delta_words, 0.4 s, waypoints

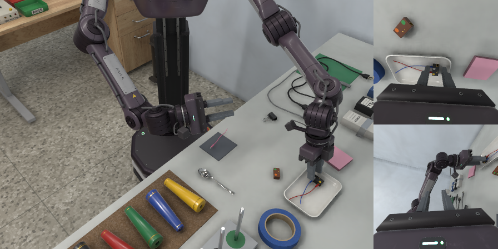R 121 626 701, 98 -12 15, 16 95 -28, 30. L 395 814 609, 15 97 -19, 76 1 65, 30. Camera 850, 0 70 71, 100 0 0

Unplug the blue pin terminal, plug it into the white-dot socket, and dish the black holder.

R right 0 L left 6 up 70 away 9
